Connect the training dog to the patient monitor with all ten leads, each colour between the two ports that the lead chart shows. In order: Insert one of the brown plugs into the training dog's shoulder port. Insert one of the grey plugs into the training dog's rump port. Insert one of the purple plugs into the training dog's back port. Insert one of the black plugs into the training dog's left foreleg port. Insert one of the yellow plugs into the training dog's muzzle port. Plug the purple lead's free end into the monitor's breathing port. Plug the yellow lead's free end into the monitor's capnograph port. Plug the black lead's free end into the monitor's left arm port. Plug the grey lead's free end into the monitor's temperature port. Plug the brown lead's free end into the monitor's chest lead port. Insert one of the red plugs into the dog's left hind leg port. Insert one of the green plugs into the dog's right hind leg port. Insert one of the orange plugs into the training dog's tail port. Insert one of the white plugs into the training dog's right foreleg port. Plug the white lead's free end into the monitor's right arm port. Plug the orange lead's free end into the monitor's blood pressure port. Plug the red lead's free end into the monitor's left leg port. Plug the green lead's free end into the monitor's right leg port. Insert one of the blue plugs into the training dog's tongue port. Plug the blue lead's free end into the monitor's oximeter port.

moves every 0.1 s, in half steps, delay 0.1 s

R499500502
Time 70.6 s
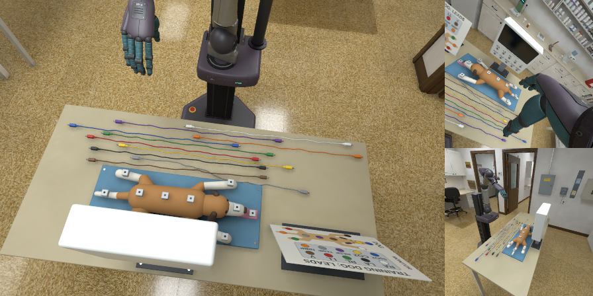C564 R467639386500600500488500401096t515488623i521606624m504606625r487607622l472604602e517623477

R499496502
R499486502e500486500
R501470503e500470500
R501454503e500456500
R501440503e499450497
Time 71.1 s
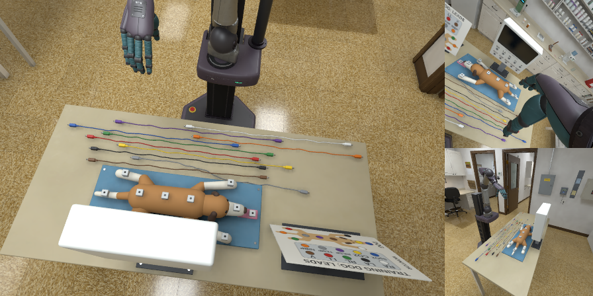C564 R467636386500600500488500401096t515488623i521606624m504606625r487607622l472604602e517619476

R499434502e498448495
R499438502e497446496
R499442502e498446499
R499446502e500446500
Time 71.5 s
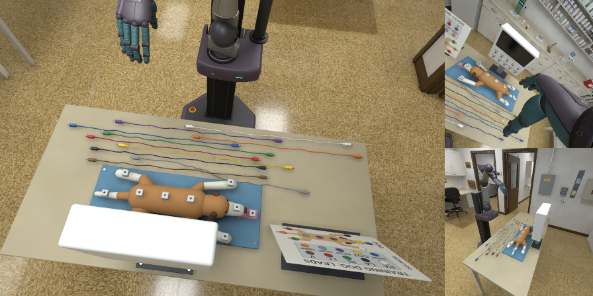C564 R467624386500600500488500401096t515488623i521606624m504606625r487607622l472604602e517610476

R499446502e500446500
R499446502e500446500
R499446502e500446500
R499446502e500446500
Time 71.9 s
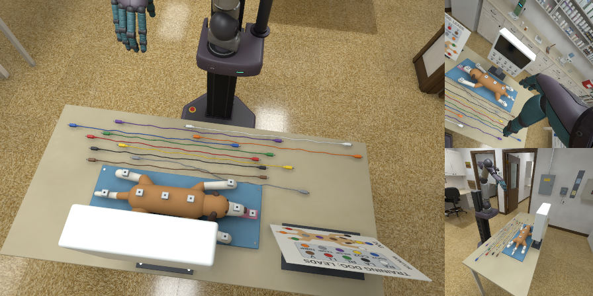C564 R467617386500600500488500401096t515488623i521606624m504606625r487607622l472604602e517601476

R501448503e502446501
R501446503e500446500
R501448503e501446503
R499454502e502446505
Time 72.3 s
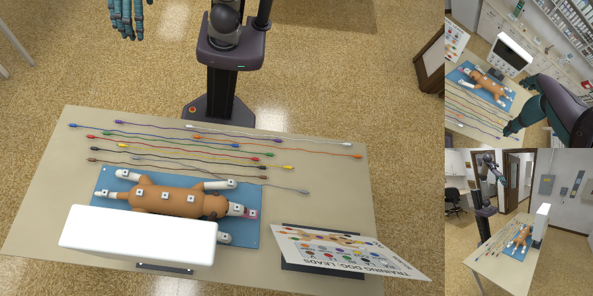C564 R467608386500600500488500401096t515488623i521606624m504606625r487607622l472604602e517592476

R499468502e503454506
hold
hold
hold
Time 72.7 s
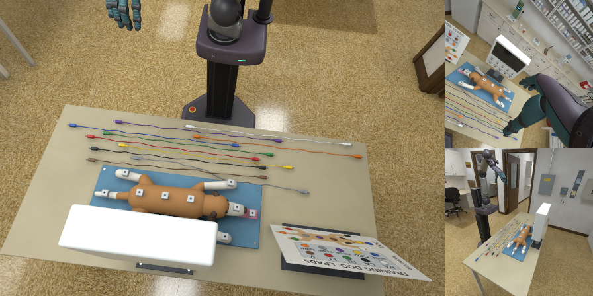C564 R467603386500600500488500401096t515488623i521606624m504606625r487607622l472604602e518587477

hold
B501498500
B506488500
B514475500
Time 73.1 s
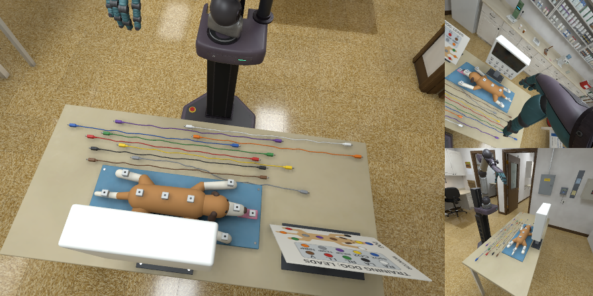C564 R467603386500600500488500401096t515488623i521606624m504606625r487607622l472604602e516587476

B521463500
B525456500
B525456500
B520464501
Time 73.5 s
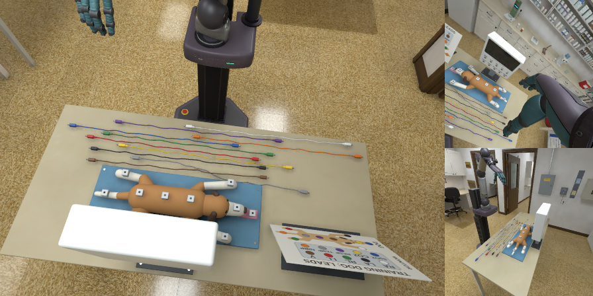C564 R448603379500600500488500401096t515488623i521606624m504606625r487607622l472604602e497587468

B513476501
B506490500
hold
hold
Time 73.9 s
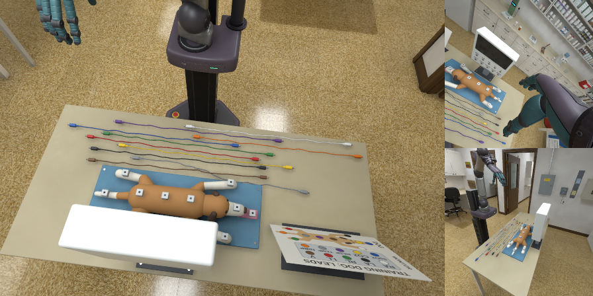C564 R439603375500600500488500401096t515488623i521606624m504606625r487607622l472604602e490587466

hold
hold
hold
hold
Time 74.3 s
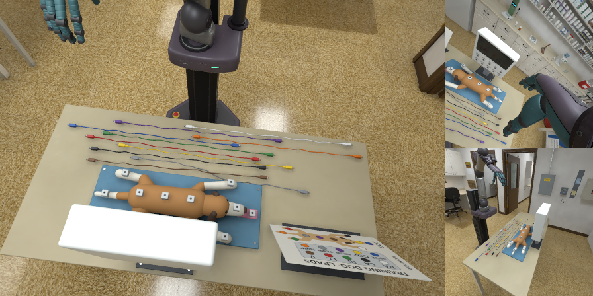C564 R440603375500600500488500401096t515488623i521606624m504606625r487607622l472604602e490587465

hold
hold
Ri499500500m500493500r500499500
Ri497500500m500467494r500480501l501492504
Ri495500500m501444473r501448487l503463506
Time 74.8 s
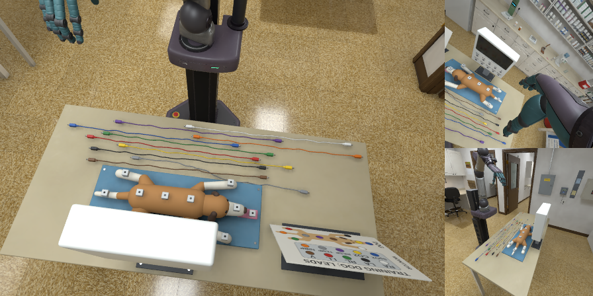C564 R440603375500600500488500401096t515488623i520606624m504595625r487602622l472603603e490587465

Ri495500500m502449457r502437457l507439486
Rm501472460r502458447l506446460
Rr502486460l505473455
Rm501497492r501499487l501496473
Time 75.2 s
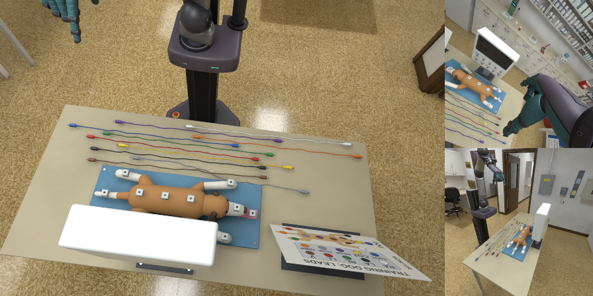C564 R440603375500600500488500401072t515488623i515605624m506544580r490540571l479538572e490587465

Rm501499495r500500498l500500491
Rr500500498
Rr500500498l500500498
Rr500500498
R499500502r500500498l500500498
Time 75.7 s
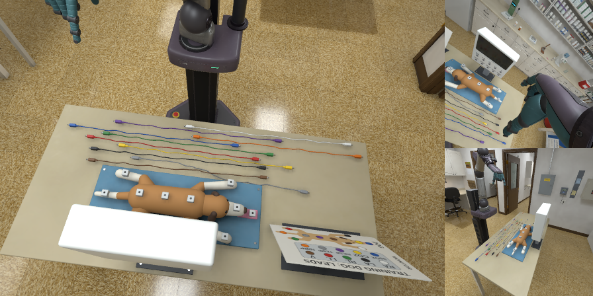C564 R440603375500600500488500401072t515488623i515605624m507543575r490540567l479539561e490587465

R503504499l500500498
R509512491502496497500
R521524479501490494500
R535538467504486489500
R549554454504480484500
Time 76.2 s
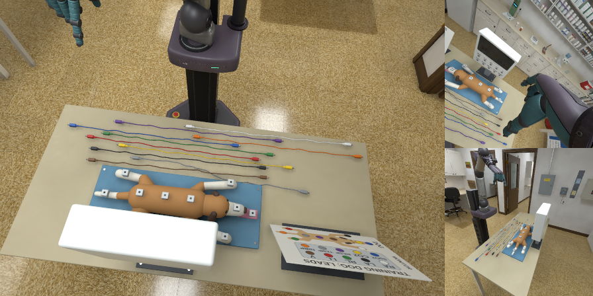C564 R442605373502600501491501400072t515488623i515605624m507543575r490540566l478539560e490587464

R565570445504476480500
R581584437505472475500
R599596436508468470500e480504466
R615608438509466464500e474506460
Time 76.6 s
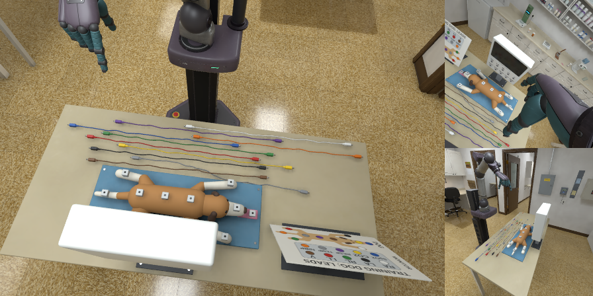C564 R453617363513599505506504400072t515488623i515605624m507543575r490540566l478539560e488587459

R630616442510464457500e471508457
R648622452511464451500e470510451
R664624465511464447500e467512448
R678620480514464442500e464516446
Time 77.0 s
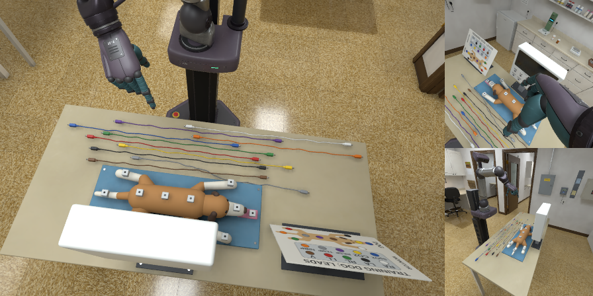C564 R476636354534592516528506404072t515488623i515605624m507543575r490540566l478539560e483589451

R689614497515466435500e459520443
R698604518520470431500e456524439
R704592536522474428500e453528437
R711582553526482428500e450532433
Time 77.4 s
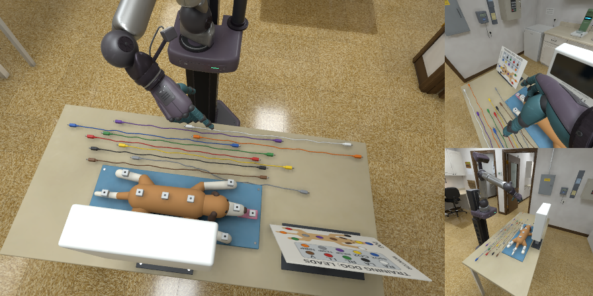C564 R509655354560573534547502412072t515488623i515605624m507543575r490540566l478539560e476592441

R720582560535494433500e451540427
R712590558543508451500e462542424
R686604548545520477500e481540428
R648616534543530505500e501534436
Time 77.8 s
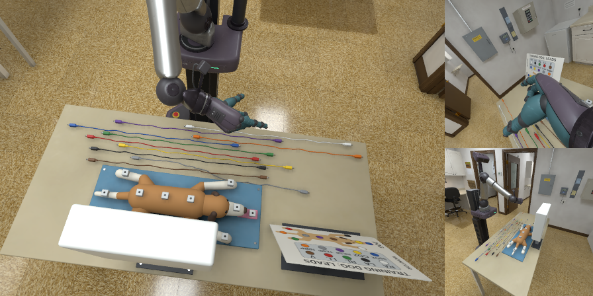C564 R545668362579540547550502414072t515488623i515605624m507543575r490540566l478539560e469599429

R612626521537534525500e518526446
R583632512532538538500e531520453
R558634507525540546500e539516458
R538632505519540552500e545514463
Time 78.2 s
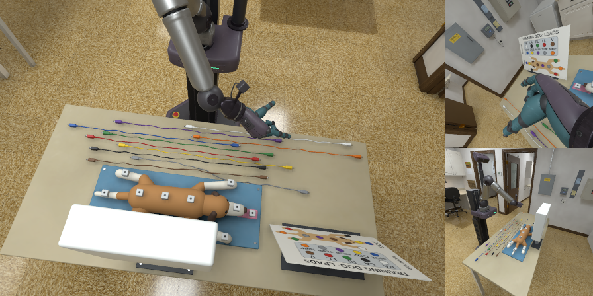C564 R564689365582540540532526409072t515488623i515605624m507543575r490540566l478539560e473603420

R520626504511540554500e551512466
R505616503506540556500e555512471
R492604502499540555500e557510475
R483590502494540552500e560510478
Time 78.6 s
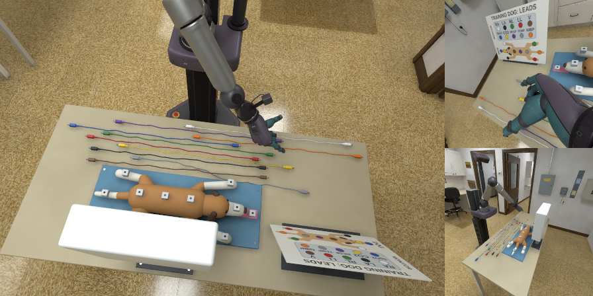C564 R567711365574561527501539408072t515488623i515605624m507543575r490540566l478539560e481606414

R474576502490540551500
R466564504485538549500
R463548505481536547500
R461534504476534544500e556512485
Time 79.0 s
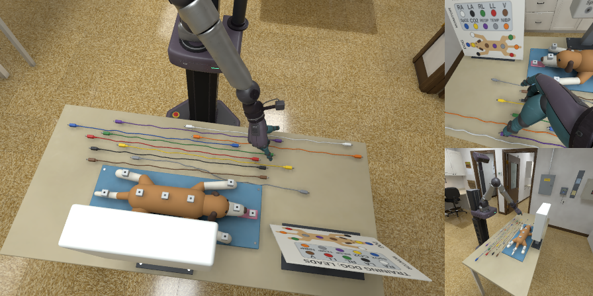C564 R563724364558581507471529409072t515488623i515605624m507543575r490540566l478539560e490607412

R461520504473532540500e555512487
R461508504471528536500e554512489
R465496506470526534500e554512493
R468486505467522530500e551512494
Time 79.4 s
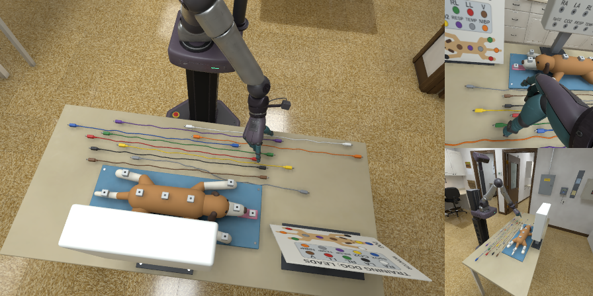C564 R556728364538591486451507413072t515488623i515605624m507543575r490540566l478539560e499609410

R471480507468520528500e549512498
R476476507468518525500e548512497
R479472509470516522500e544510499
R483470509470512518500e538510501
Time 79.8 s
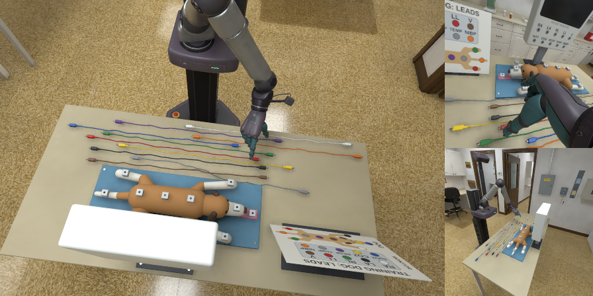C564 R551725364521592466442484420072t515488623i515605624m507543575r490540566l478539560e507610410

R485468510471510516500e534508501
R488470509474508513500
R490472510478508511500
R492476510482506508500
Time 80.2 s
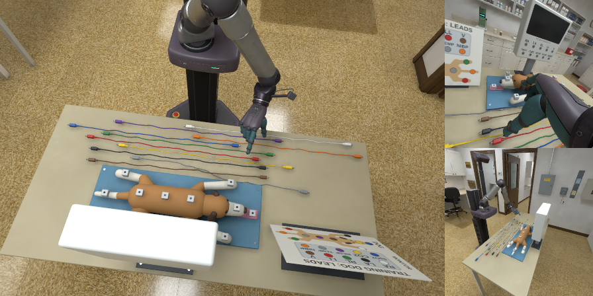C564 R548719364510586450440465428072t515488623i515605624m507543575r490540566l478539560e512611410

R495480509485504506500
R496486507490502506500
R497490505
hold
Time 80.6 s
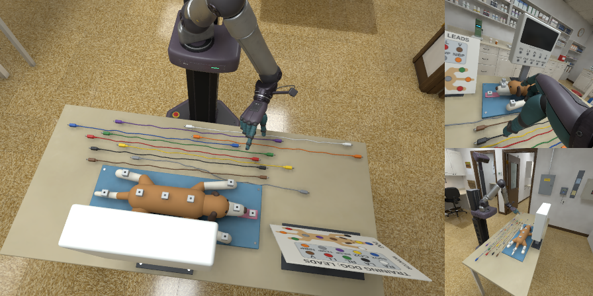C564 R548717365506583444440458432072t515488623i515605624m507543575r490540566l478539560e514612411

R499496502498500499500
R499498502
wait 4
R498498503
R497498505
hold
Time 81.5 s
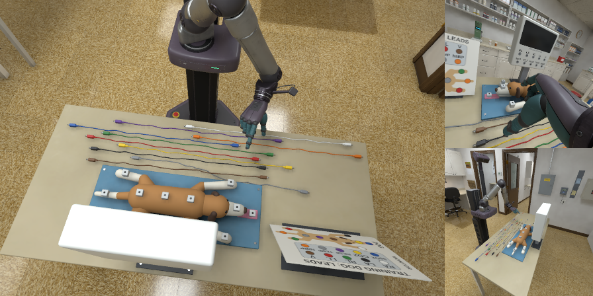C564 R548716365506582443440458432072t515488623i515605624m507543575r490540566l478539560e514612411

hold
hold
hold
R497498501
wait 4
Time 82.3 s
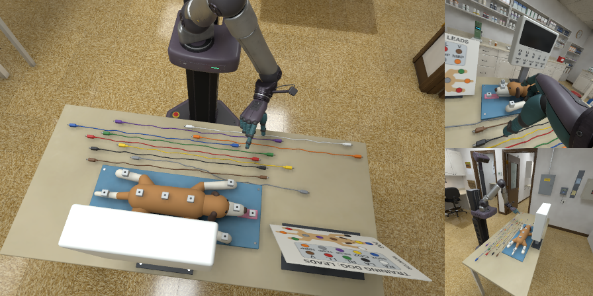C564 R547716365506582443440458432072t515488623i515605624m507543575r490540566l478539560e514611411

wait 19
R501520487501496498500t500510502i500484502
R503544470505492496500t500512502i500483502
R506570453508484490500t500513501i500485501
R504580443510476485500t500510500i500489500e474548447
R503570445515468481500t500509500i500489500e453534453
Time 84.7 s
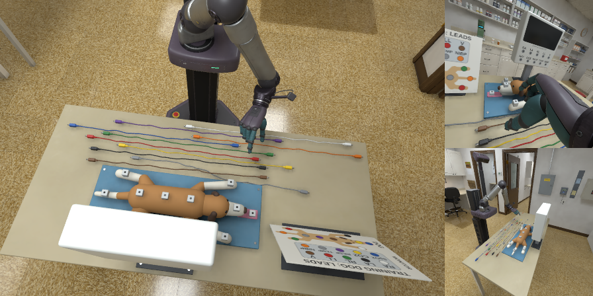C564 R549724360512583446442462428050t515501625i515588626m507543575r490540566l478539560e513617405

R500554454517462477500t500510500i500489500
R500538463517460477500t500510500i500489500
R498532471518458476500t500509500i500488500
R496530475520458477500t500509500i500494500
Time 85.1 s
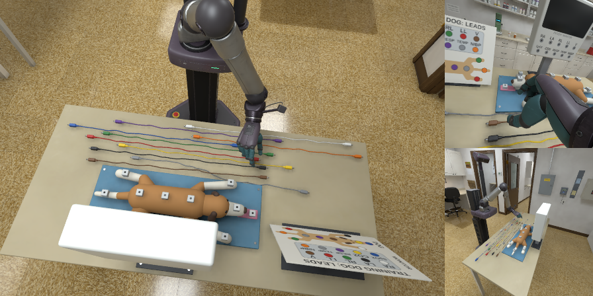C564 R550734352532585458455475414031t515513625i515574626m507543575r490540566l478539560e503620400

R495528481520458477500t500509500i500494500
R494526485520458477500t500510500
R495530488518460476500t500503499i500493499m500500499
R499550490517462477500t501514496i502484495m500500497r500500498l501501498
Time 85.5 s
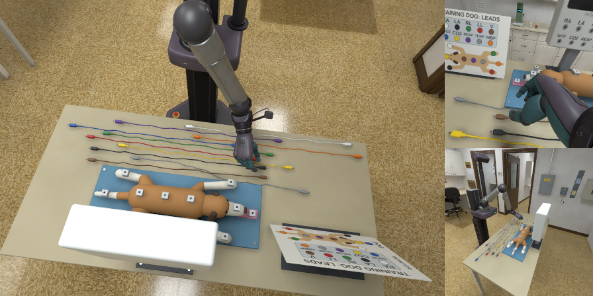C564 R551739349550583478474490404016t515523625i515567626m507543575r490540566l478539560e487623396

R505570491515468481500t500504499i500496499m499500500r499500500l501500500
R512582495510478487500t500511498i501493498m500500498r500500498l500500498
R515580497t499497502i498510503m500500502r500500501l500500501
R511556501i499508502
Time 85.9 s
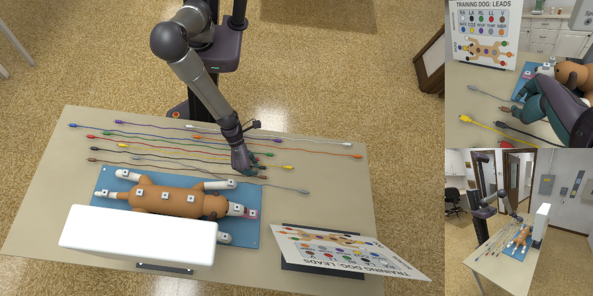C564 R552750348560579494490500401003t515532623i516557623m506543573r490540565l479539558e477638389

R506530501
hold
hold
hold
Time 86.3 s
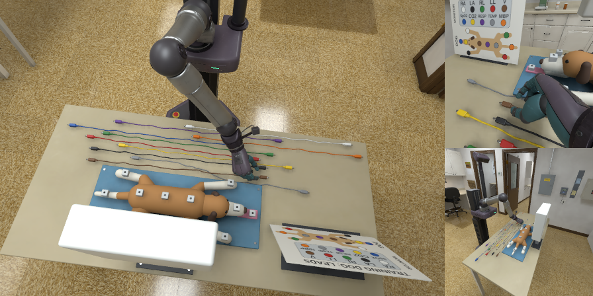C564 R554756348561579494491500400012t515528625i515566626m507543575r490540566l479539560e477642387

R508512502
R518526501
R522534501
R522532501
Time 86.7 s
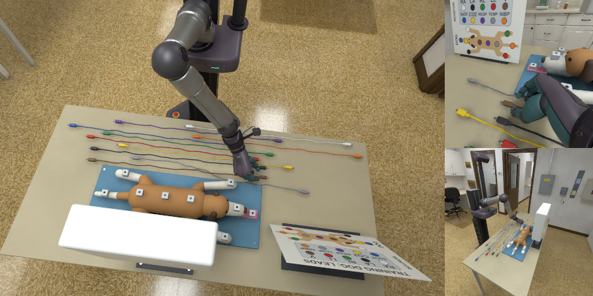C564 R556759348561579494491500400012t515528625i515566626m507543575r490540566l479539560e479646386

R521528500
R518524501
R512516500
hold
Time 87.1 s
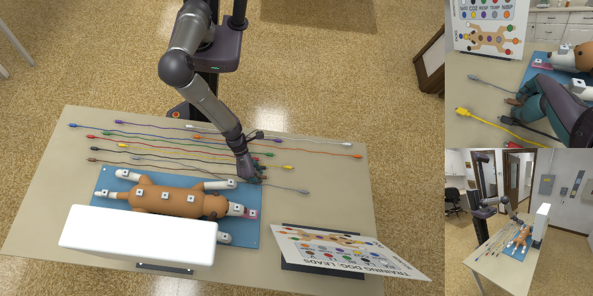C564 R559763348561579494491500400011t516528625i515566626m507543575r490540566l479539560e482650384

hold
hold
Rt499506500i500495500
hold
Rt499507500i501494500
